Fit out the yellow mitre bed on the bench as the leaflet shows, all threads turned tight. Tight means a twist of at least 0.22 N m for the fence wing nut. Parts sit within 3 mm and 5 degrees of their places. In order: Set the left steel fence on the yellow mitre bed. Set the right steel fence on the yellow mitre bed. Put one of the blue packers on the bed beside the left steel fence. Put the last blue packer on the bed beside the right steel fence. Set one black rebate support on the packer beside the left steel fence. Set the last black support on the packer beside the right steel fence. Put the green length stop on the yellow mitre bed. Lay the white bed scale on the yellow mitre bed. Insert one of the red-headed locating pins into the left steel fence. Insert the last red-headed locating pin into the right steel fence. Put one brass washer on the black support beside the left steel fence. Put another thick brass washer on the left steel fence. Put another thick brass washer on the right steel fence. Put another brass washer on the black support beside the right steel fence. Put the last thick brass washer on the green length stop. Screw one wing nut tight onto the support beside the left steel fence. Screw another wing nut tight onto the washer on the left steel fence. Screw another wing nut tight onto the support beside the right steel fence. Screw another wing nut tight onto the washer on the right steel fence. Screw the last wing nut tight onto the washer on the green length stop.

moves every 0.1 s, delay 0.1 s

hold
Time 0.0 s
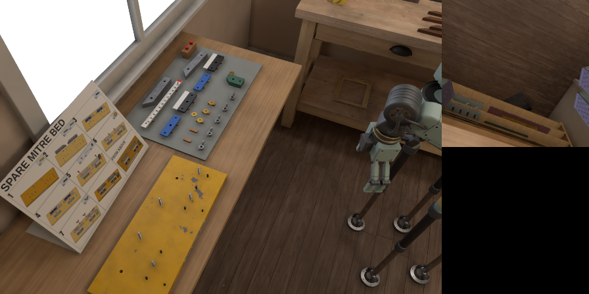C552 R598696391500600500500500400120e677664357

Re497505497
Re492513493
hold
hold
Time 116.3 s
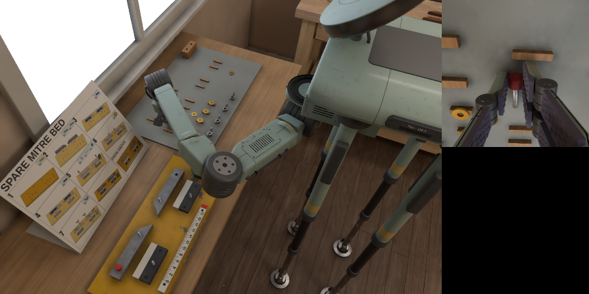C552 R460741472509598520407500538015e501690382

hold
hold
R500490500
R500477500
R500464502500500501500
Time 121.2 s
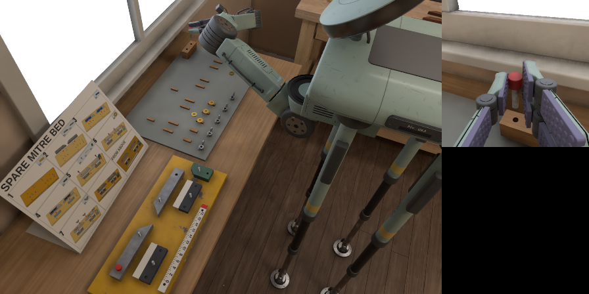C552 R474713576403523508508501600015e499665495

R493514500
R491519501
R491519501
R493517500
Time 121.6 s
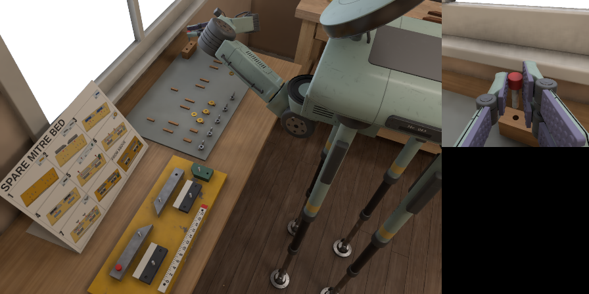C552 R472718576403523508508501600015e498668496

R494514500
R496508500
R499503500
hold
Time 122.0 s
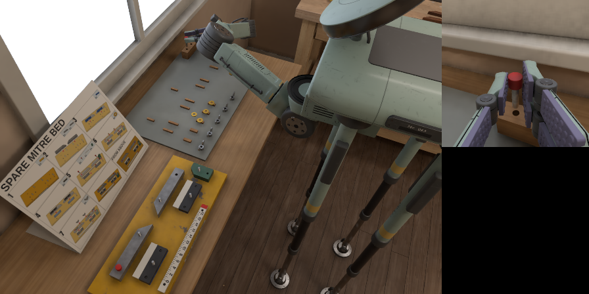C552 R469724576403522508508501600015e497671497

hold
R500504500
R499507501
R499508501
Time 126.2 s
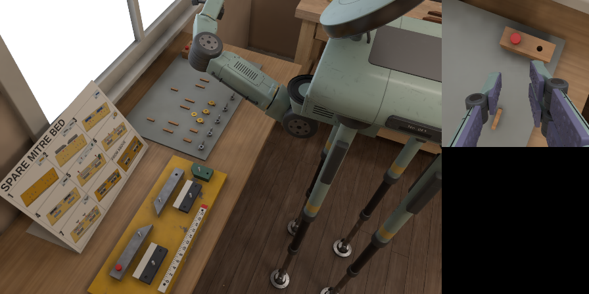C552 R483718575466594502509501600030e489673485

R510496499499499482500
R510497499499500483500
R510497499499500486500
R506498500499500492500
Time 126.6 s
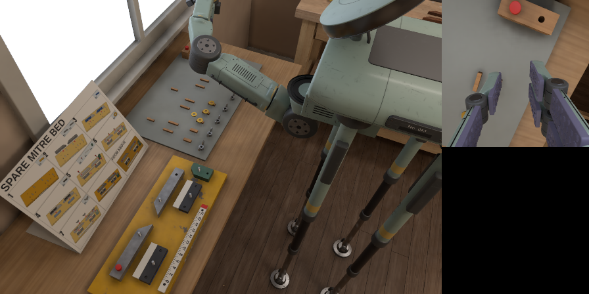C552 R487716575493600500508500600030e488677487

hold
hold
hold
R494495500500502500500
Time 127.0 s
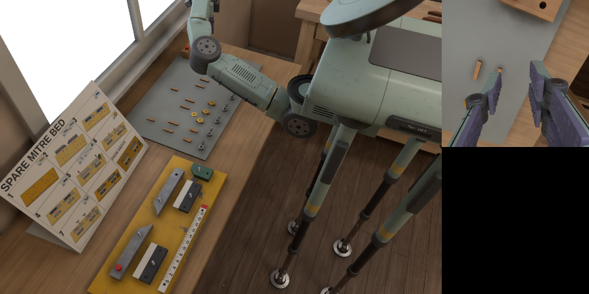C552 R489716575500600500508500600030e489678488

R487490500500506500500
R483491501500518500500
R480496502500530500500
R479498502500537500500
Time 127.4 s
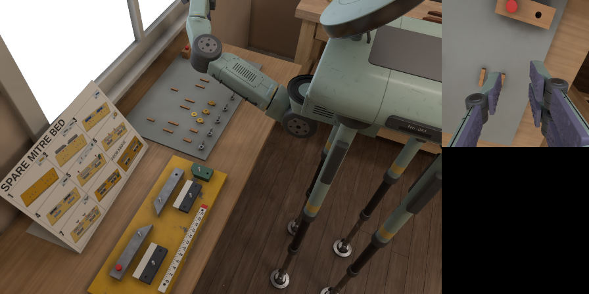C552 R484713575500600499521500598030e490676489

R480500501500539500500
R481501501500540501500
R480502501501540501500
R478506502501537500500
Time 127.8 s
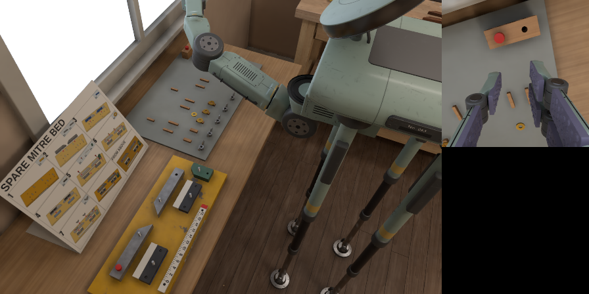C552 R475712576500600499572500570030e491677491

R478511501500533500500
R483520501500520500500
R490525501500507501500
R495525501
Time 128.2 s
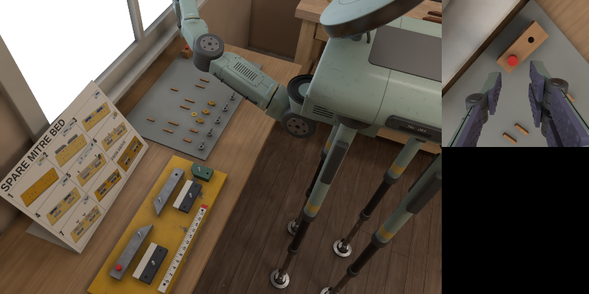C552 R467717576500600500595500532030e491680493

R499519500
R500510500
hold
hold
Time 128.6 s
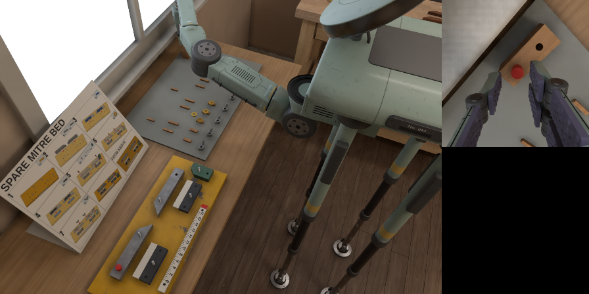C552 R465726576500600500595501530030e489684491

R501507500
R502514500500499499500
R501516500
R500514500
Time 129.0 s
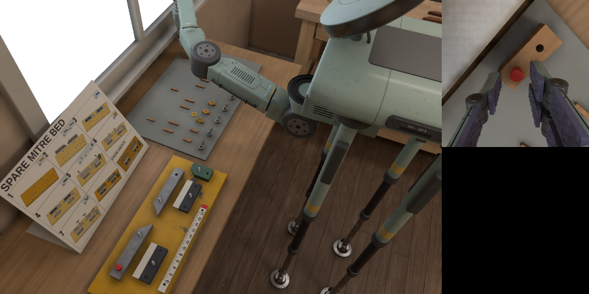C552 R466729576500600500595500531030e488685491

R500508500
hold
hold
R500499500500500500470
hold
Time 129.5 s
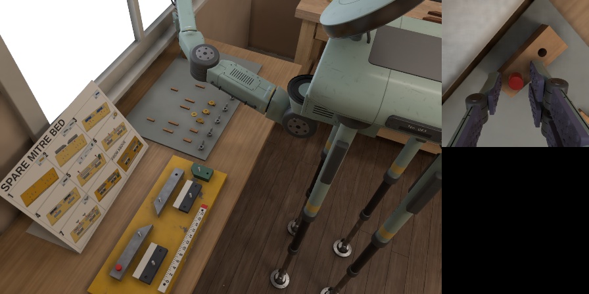C552 R466733576500600500595500531030e488687490

R500500500
hold
hold
hold
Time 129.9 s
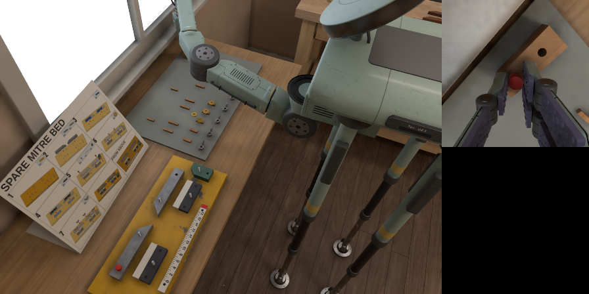C552 R466733576500600500595500531014e488687490

hold
hold
hold
hold
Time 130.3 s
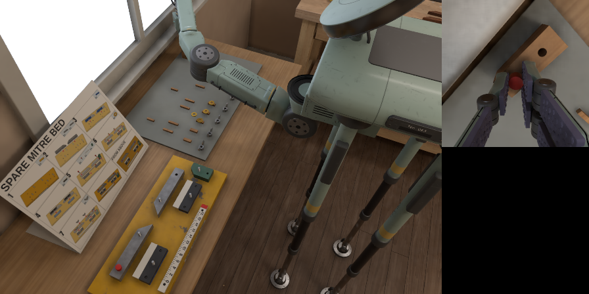C552 R466733576500600500595500531013e488687490

R500490500
R500477500
R501463497
R501457492
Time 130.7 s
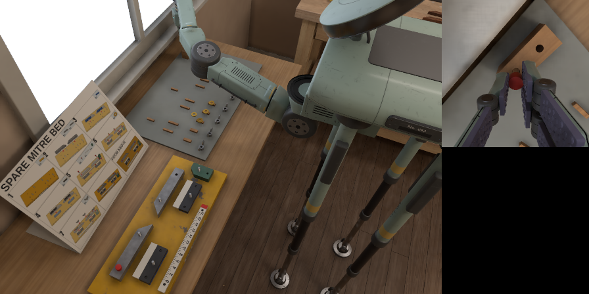C552 R466726576500600500595500531013e489685491

R500464475
R499477458500500500500e482483455
R499489449e479488445
R500496445e482493442
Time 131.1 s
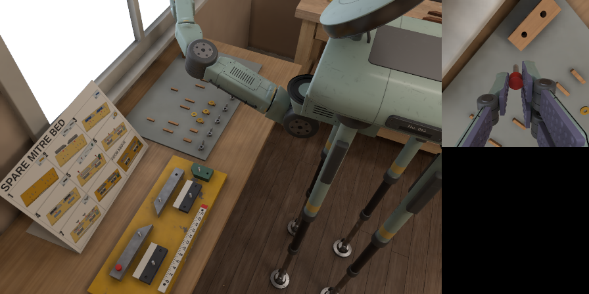C552 R466712563499600500595501531013e486676481

R501500445e485500444
R500501444e489501445
R500501445e497490444
R500501445e502488444
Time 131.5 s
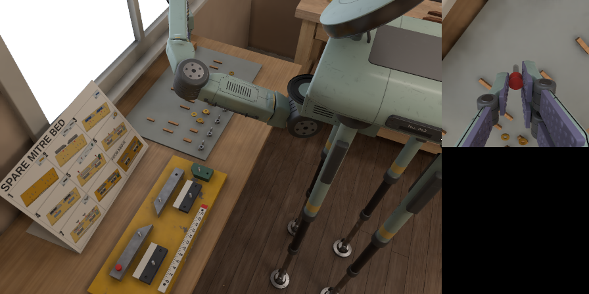C552 R466712540499600501595500531013e479675456

R501500444
R500501444
R500501445
R500500446
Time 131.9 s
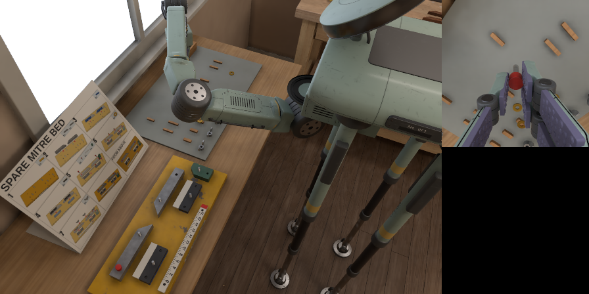C552 R466712515499600501595500531013e480672431

R500500445
R500501444e522493450
R500501445e526492451
R501500445
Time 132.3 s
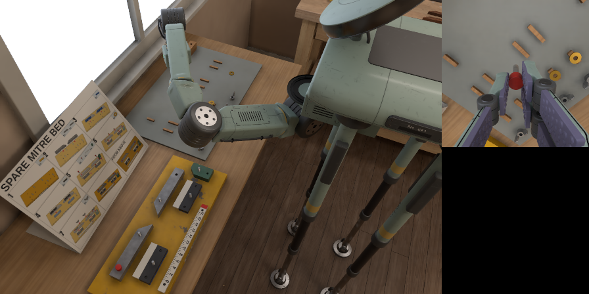C552 R466712492500600500595500531013e487672409

R501501445
R500501446e530501460
R500500446e535494463
R500500446e535499465
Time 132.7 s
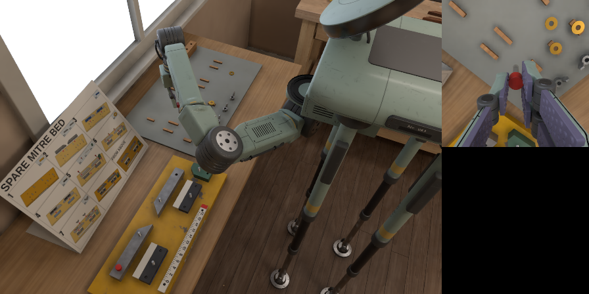C552 R466712467500600500595500531013e499673389

R500500447e533505469
R500500447e538497472
R500500446e539495475
R500500447499500500500
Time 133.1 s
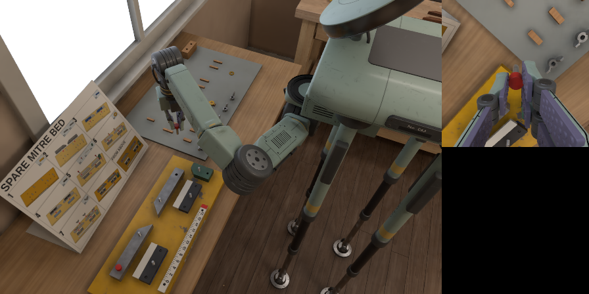C552 R466712444500600500595500531013e516673374

R500502446e536501481
R500505449e536496485
R500513459e527502488
R500521470
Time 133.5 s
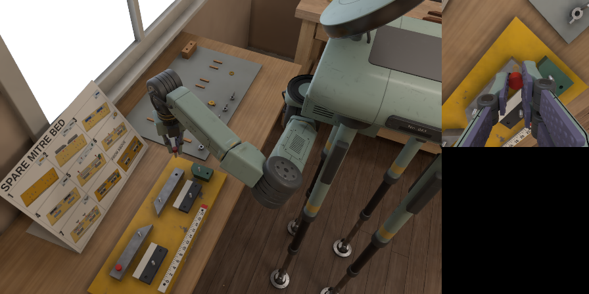C552 R466714421500600500595500531013e532673366

R500523484
R500520495
R500512500
hold
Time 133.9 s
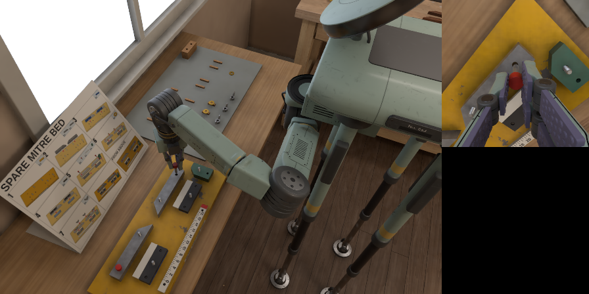C552 R466723415500600500595500531013e537677362

hold
hold
R499503500499500499500
R499507500498500499500
R500507500
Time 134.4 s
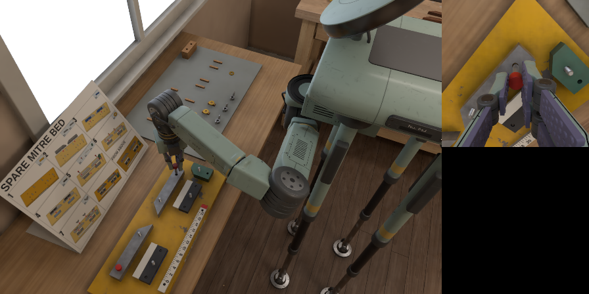C552 R466723415501600499595500531013e536678362

R500506500499500500500
hold
hold
hold
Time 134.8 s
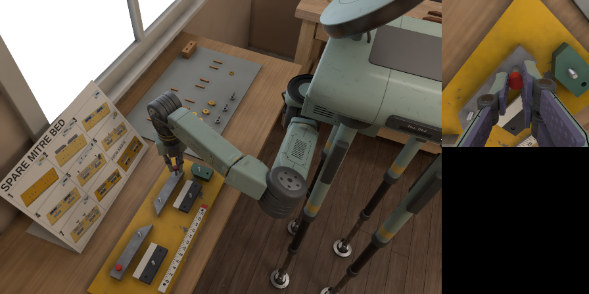C552 R465726415501600497595500531013e536678363

R500506500
R499512500
R499513500
R500511500
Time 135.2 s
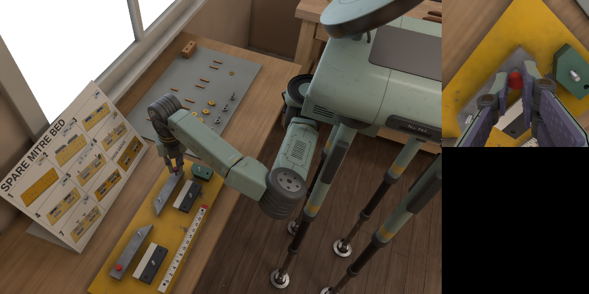C552 R465729415501600497595500531013e536679362

R500510500
R500509500
R500505500
hold
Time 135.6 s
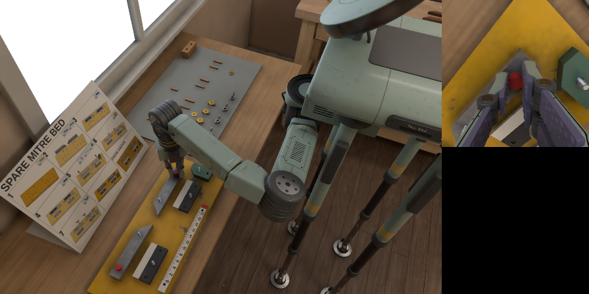C552 R465733415501600497595500531013e536682362

R500501500
hold
R500501500500500500522
hold
hold
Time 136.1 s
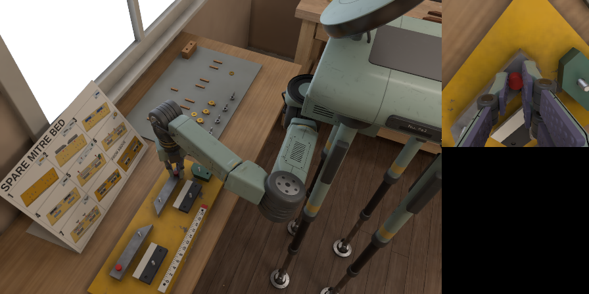C552 R465733415501600497595500531015e536682362

hold
hold
hold
hold
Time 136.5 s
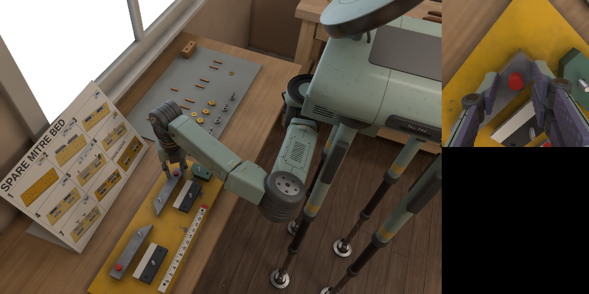C552 R465734415501600497595500531036e536682362

hold
R501491504
R503483511500499500500
R507483525500495500500
R510488538500490500500
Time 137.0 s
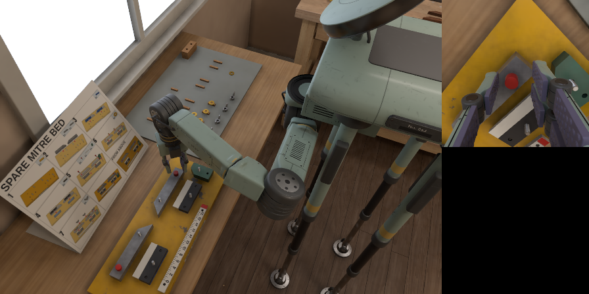C552 R466729419501600497595500533036e535680362

R512493546500484500500
R513497549501480501500
R514499551501477501500
R514500551501476501500
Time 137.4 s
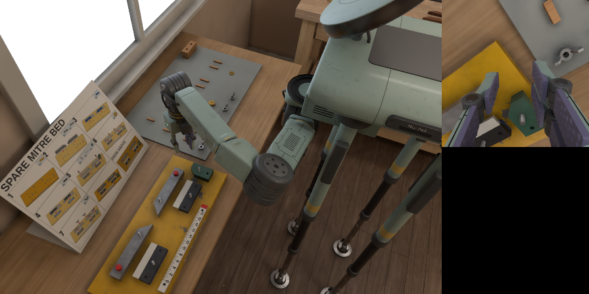C552 R472726439500600498583501555036e528672368

R513500550502477500500e470495521
R513500551502477500500e466502522
R513501551501478500500e463505525
R513503547501480501500e467503527
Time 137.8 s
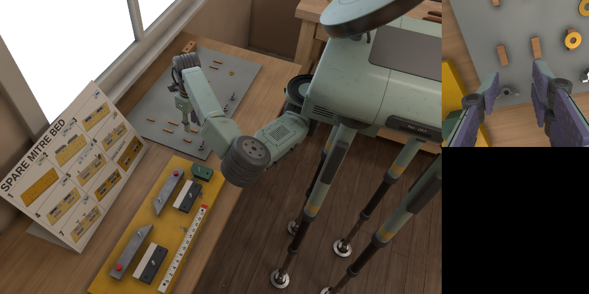C552 R478726461500600499559501581036e515668377

R511510542501486501500e467511526
R509516534501491500500e471515522
R505519521
R502518508
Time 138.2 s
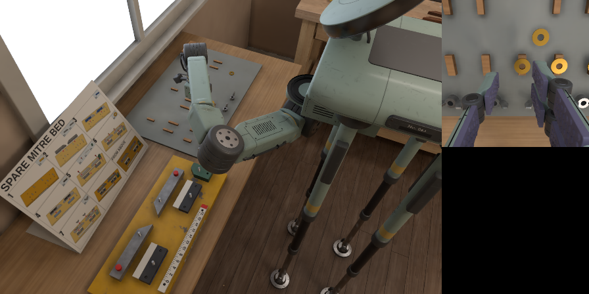C552 R482731478500600499543501590036e500672389

R501511501
R500503500501500500500
hold
hold
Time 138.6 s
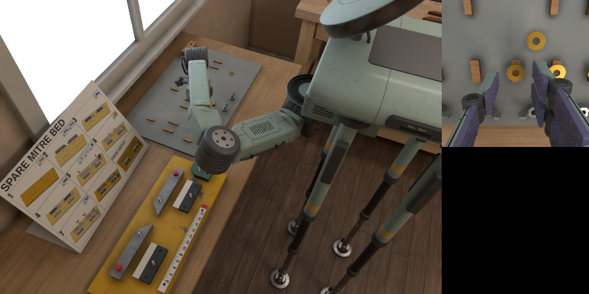C552 R483735479500600500542500591036e498674390

R500507500
R500514500
R500514500
R500511500
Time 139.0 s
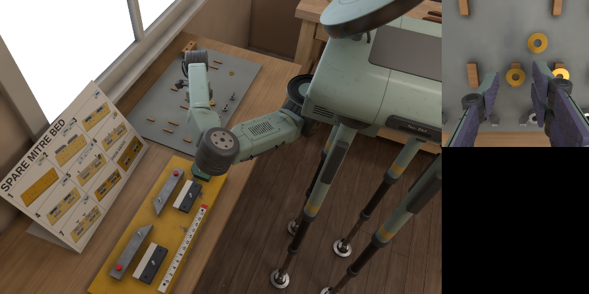C552 R483739479500600500542500591036e498675390

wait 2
R500500500
hold
R500500500500500500464
hold
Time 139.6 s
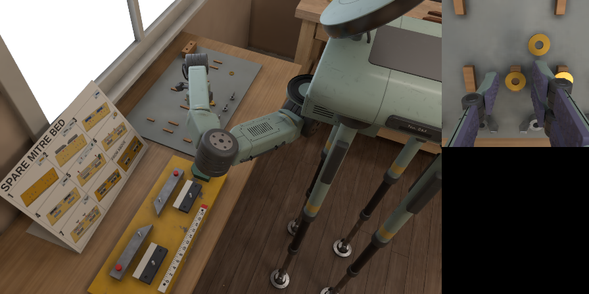C552 R483741479500600500543500590036e498676390

hold
hold
hold
hold
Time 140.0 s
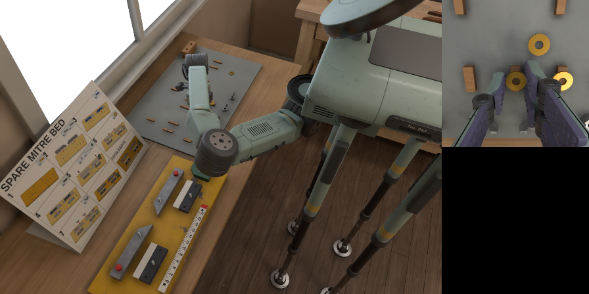C552 R483741479500600500543500590020e498676390

hold
hold
hold
hold
R500490500
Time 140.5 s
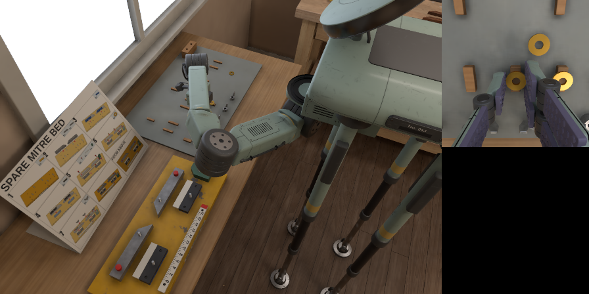C552 R483741479500600500543500590019e498676390

R499479498
R497471486
R495470472
R492479459
